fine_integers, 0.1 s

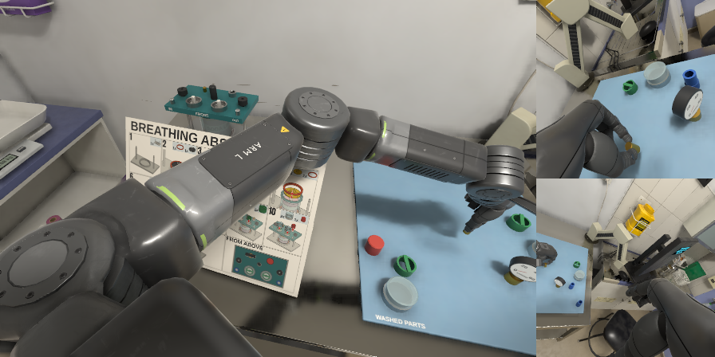R 366 -387 483, 0 0 -100, 100 0 0, 96, tips 15 -12 123, 21 106 124, 4 106 125, -13 107 122, -28 104 102. L 600 -79 73, 0 0 -100, -93 36 0, 2, tips 15 -33 124, 16 -57 126, 6 -44 64, -10 -41 57, -22 -42 51. Base. Head 41 45. Camera 55 51 548, 53 47 -71, 66 -75 0
36595,-38686,48281,-22200,-22205,-6,9600,1496,-1207,12305,2110,10566,12424,396,10633,12532,-1254,10669,12162,-2815,10436,10222,60043,-7920,7308,-17696,25940,-70,241,1504,-3281,12415,1594,-5657,12569,625,-4386,6358,-1021,-4099,5687,-2166,-4161,5134,0,0,0,7196,7868

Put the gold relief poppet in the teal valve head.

36579,-38731,48285,-22211,-22212,-15,9600,1492,-1200,12307,2113,10562,12425,393,10631,12533,-1256,10666,12164,-2816,10434,10224,61272,-2764,8455,-18697,25235,-33,31,1595,-4086,12208,1712,-4873,12320,621,-4431,6316,-1006,-4184,5606,-2126,-4163,5111,9,4,-7,7193,7867
